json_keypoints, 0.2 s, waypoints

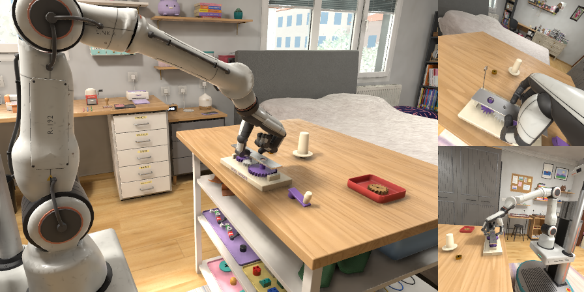R 619 116 62, -2 24 -97, 100 -1 -3, 18, tips 24 38 155, 25 93 157, 9 64 89, -14 61 80, -32 59 72. Base. Camera 89 -616 393, 46 83 -32, 88 -48 0
{"arm": {"points": [621.8, 87.2, 178.7, 599.7, 115.8, 62.7, 638.1, 115.5, 61.6], "thumb": [24.2, 38.5, 155.2], "index": [25.2, 92.7, 157.0], "middle": [9.1, 63.7, 89.3], "ring": [-14.4, 61.2, 79.9], "little": [-31.5, 59.1, 72.2]}, "base": [0.0, 0.0, 0.000]}

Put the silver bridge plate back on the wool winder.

{"arm": {"points": [619.1, 88.6, 177.5, 607.7, 115.3, 60.5, 631.1, 115.0, 60.5], "thumb": [25.2, 51.9, 150.1], "index": [26.9, 80.2, 151.4], "middle": [9.0, 63.5, 89.9], "ring": [-14.9, 60.8, 80.6], "little": [-30.3, 59.1, 72.9]}, "base": [0.2, -0.1, 0.000]}
